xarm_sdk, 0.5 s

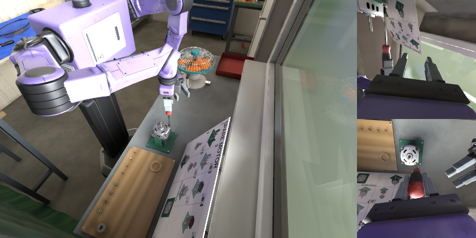R 446 -61 227, 0 0 -100, -37 93 0, 33. L 445 68 174, 80 -60 -6, 60 80 -1, 46. Base. Camera 721 -513 755, -29 58 -76, 89 46 1
right.set_servo_cartesian([446.4, -60.9, 227.2, 179.7, -0.1, -158.4])
right.set_gripper_position(300)
left.set_servo_cartesian([444.6, 67.8, 174.4, -172.6, 86.5, 150.7])
left.set_gripper_position(418)
base.move(0.0, 0.0, 0.0)

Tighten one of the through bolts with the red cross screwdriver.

right.set_servo_cartesian([444.9, -61.9, 261.6, 180.0, -0.2, -111.3])
right.set_gripper_position(3)
left.set_servo_cartesian([444.8, 67.8, 174.4, -172.5, 86.5, 150.8])
base.move(0.1, 0.0, 0.0)
